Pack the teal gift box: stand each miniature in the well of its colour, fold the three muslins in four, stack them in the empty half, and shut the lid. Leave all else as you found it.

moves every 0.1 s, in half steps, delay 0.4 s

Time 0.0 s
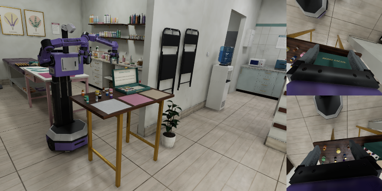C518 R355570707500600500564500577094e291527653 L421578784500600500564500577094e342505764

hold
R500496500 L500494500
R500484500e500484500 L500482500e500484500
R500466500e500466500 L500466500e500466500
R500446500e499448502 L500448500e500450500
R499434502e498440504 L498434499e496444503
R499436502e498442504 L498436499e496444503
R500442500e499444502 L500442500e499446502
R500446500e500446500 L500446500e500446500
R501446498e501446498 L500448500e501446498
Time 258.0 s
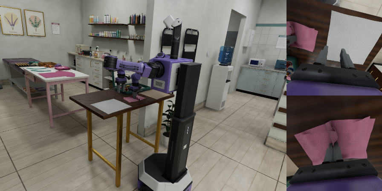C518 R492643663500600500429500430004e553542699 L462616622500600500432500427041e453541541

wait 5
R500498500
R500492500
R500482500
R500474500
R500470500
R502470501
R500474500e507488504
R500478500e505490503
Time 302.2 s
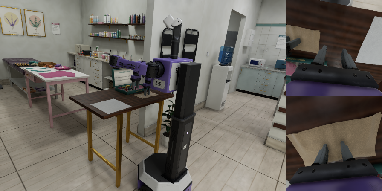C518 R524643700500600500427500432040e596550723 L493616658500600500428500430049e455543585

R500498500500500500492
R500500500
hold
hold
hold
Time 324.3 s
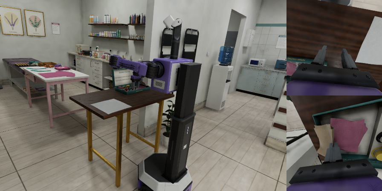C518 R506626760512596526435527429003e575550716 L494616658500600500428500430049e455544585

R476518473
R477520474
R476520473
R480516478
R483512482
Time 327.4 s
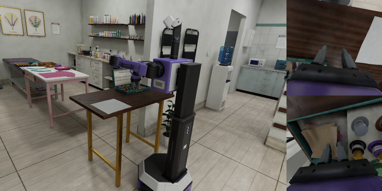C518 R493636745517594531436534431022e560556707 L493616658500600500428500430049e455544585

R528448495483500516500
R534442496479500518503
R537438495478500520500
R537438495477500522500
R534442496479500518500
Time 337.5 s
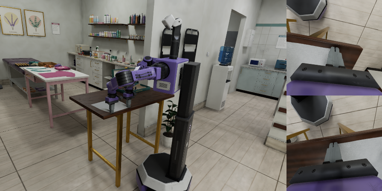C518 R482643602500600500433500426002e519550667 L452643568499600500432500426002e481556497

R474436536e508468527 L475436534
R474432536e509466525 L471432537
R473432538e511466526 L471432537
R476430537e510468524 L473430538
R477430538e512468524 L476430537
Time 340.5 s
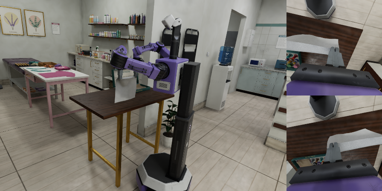C518 R493580634500600500433500426002e544515699 L462580600499600500432499426002e470532517

hold
hold
hold
R500500500
hold
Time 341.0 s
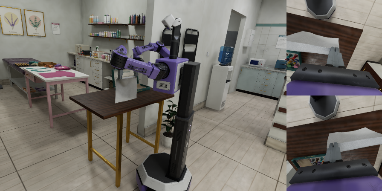C518 R493580634500600500433500426002e545515699 L462580600500600500432500426002e470532517

hold
hold
hold
hold
hold
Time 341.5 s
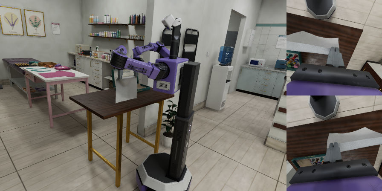C518 R493580634500600500433500426002e545515699 L462580600500600500432500426002e470532517

hold
hold
hold
hold
hold
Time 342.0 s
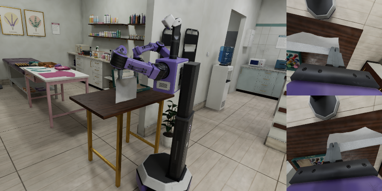C518 R493580634500600500433500426002e545515699 L462580600500600500432500426002e470532517

hold
hold
hold
R503506499 L503506499
R505514496 L505514496
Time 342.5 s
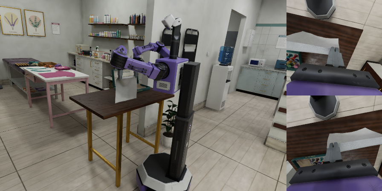C518 R493580634500600500433500426002e545515699 L462580600500600500432500426002e470532517

R508528493 L508528493
R509538491 L509538491
R508546493e489522503 L508546493
R503550499e486526504 L501548498
R490544510e489528508 L490544510
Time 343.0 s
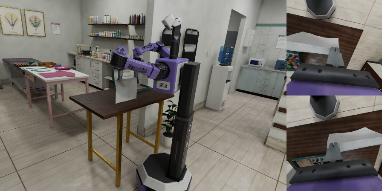C518 R494581633500600500433500426002e545515699 L463581600500600500432500426002e470532517

R476536523e491526509 L476536523
R467530532e493526510 L467532532
R462528537e493526510 L463530535500500500500
R463534535e493528510 L464532533
R464538533e491530509 L465536531
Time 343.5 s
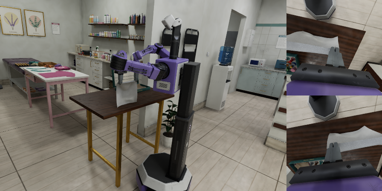C518 R494590633500600500433500426002e542519700 L463590600500600500432500426002e470536516

R469542529e491532509 L466542529
R469544529 L469546529
R471548530 L470548527
R471550530 L471548528
R471548528 L470548527
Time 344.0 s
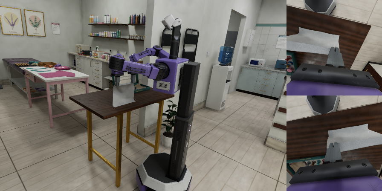C518 R486597640501600500433500426002e541525702 L456597606500600500432500426002e466538523

R471550528e489536503 L470548527e489528533
R470548527e489538503 L470548527e490530531
R470550527e488538501 L470550527
R470548527e489534499 L469550529
R471548528e491534500 L471550528
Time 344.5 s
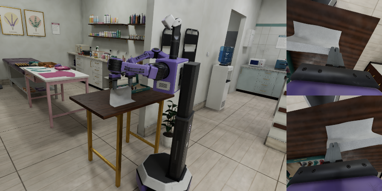C518 R480607646500600500433500426002e538531703 L449607612500600500432500426002e463542529

R472548526e493536501 L472548526
R476550523 L477548522
R489546512 L487546511
R503542499 L501542498
R514538487 L514538487
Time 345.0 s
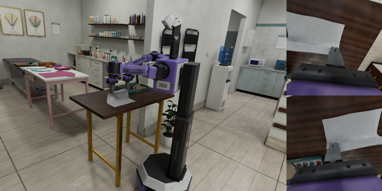C518 R474617651501600500433500426002e536539703 L443618618500600500432500426002e461548537

R520536479 L522534480
R523534478 L523532478
R526532477e496516498 L524534477
R525530479 L524532477
R526530477 L526530477
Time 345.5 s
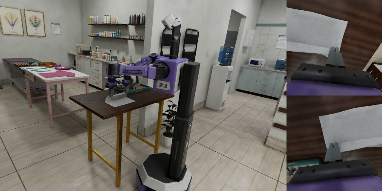C518 R473627652500600500433500426002e535544702 L442627619500600500432500426002e461552540

R526526477 L526526477e504514480
R526524477 L526524477e505518478
R526524477 L524522477e505514478
R524522477 L524522477
R522520480 L522518480
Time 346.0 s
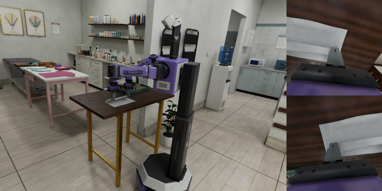C518 R478633648500600500433500426002e534547702 L447633614500600500432500426002e461554535

R517514484 L517516484
R512510490 L512510490
hold
hold
hold
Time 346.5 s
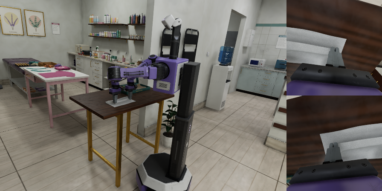C518 R483638643500600500433500426002e533548701 L452638610500600500432500426002e462557531

hold
R506502497 L505502496
R511506492500502500500 L511506492500502500500
R517510489 L516510491
R520512488500504500500e500506500 L520512488500504500500
R521512486e500506500 L521514486
R521512486500504500500e498510499 L521514486
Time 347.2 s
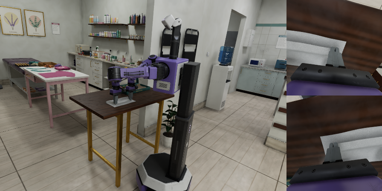C518 R484639642500600500433500426002e533548701 L453639609500600500432500426002e463557530

R517512489 L515514490500502500500e504506488
R513514493 L510512494
R507512495 L505510496
R503506499500500500511 L502504496500500500511
R504502502 L497502496
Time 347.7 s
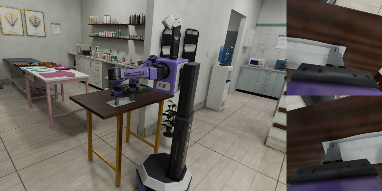C518 R488641640500600500431500428002e533549700 L457641606500600500431500428002e463558528

R508500506500500500511 L495500493500500500516
R509500509 L493500492
R509500509500500500507 L493500492500500500507
R507500508 L492500494
R507500508500500500507 L492500494500500500507
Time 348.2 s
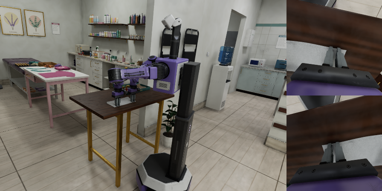C518 R489643639500600500431500428013e533551700 L458643605500600500431500428013e464559527

R506500506 L492500494
R506500506 L495500493
R504500505
R503498504 L497498496
R501486503 L498488499
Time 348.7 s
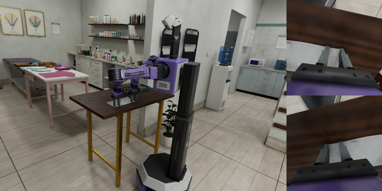C518 R491643640500600500431500428034e534550702 L456643604500600500431500428034e464558525

R499470502500500500503 L497472501500500500506
R496448503500500500503 L496448503
R493430501500500500503e509462505 L494430503500500500503e503474490
R476424494e502464496 L482420495e504472484
R458430485e488472480 L468420483498500499503e506472476
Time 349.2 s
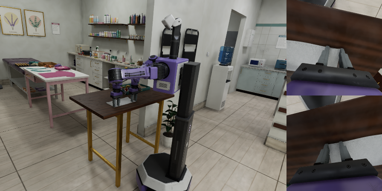C518 R492643641500600500431500428034e535549703 L456642603500600500431500428034e464558525

R431444472e470484459 L447428467e513474468
R413460460e458496443 L430438453500500500503e517476464
R404470455e453506432 L423446445500500500500e515482460
R406476454e455510428 L423450445e513488466
R424480464e464510440 L438460455
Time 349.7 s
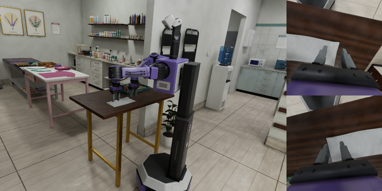C518 R489630641500600500431500428037e535542703 L453629602500600500431500428046e465553522

R444486472e474512455 L454470466
R469492486e486506475 L474482481
R485496494
hold
hold
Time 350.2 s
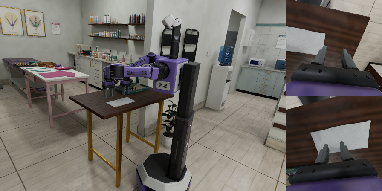C518 R471623632501600500431500428037e527543690 L439618592500600500431500428049e468549515

R500500500 L500500500
hold
R499508502
R496520503
R490540506500500500503
R486562509
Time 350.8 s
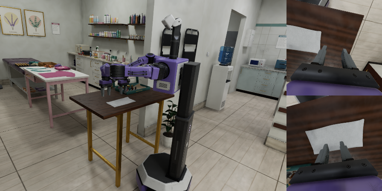C518 R467622631500600500431500428037e525544686 L435616590500600500431500428049e469549514

R486574509e492548489
R487572507e491546486
R493564505e496544491
R497556501e495534488
R500546500e498528492
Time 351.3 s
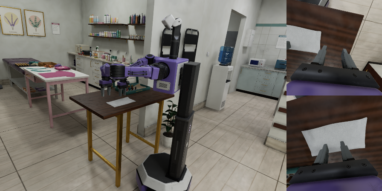C518 R465629632500600500431500428040e524546685 L435616590500600500431500428049e469549514

R500532500e498522495
R500522500
R500514500
R500510500
hold
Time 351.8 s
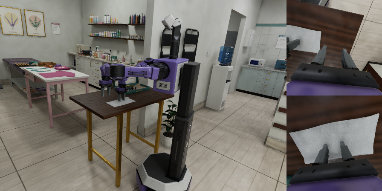C518 R464641632500600500431500428040e523555683 L435616590500600500431500428049e469549514

hold
hold
R500506500500500500494
hold
hold
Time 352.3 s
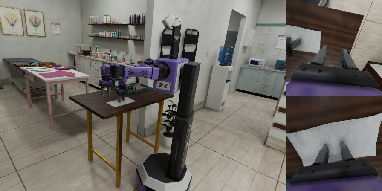C518 R464643632500600500431500428040e523557683 L435616590500600500431500428049e469549514

hold
R502506501500500500493
hold
R502506501500500500493
hold
R500506500500500500494
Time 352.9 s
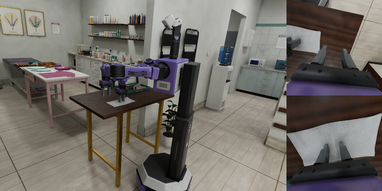C518 R464643632500600500431500428035e523557682 L435616590500600500431500428049e469549514

hold
R500506500500500500493
hold
R500506500500500500495
R500506500500500500495
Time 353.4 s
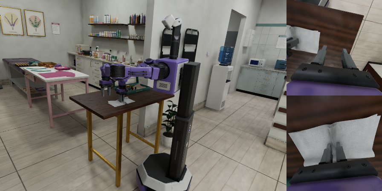C518 R464643632500600500431500428017e523557683 L435616590500600500431500428049e469549514

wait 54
R501500503
R501496503500500500514
R501492503
R502492501500500500518
R502492501
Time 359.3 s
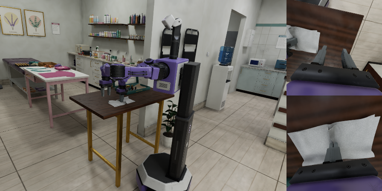C518 R464643632499600500431500428002e523557683 L435616590500600500431500428049e469549514

R500494500500500500512
R500498500
hold
R500502500
R500504500
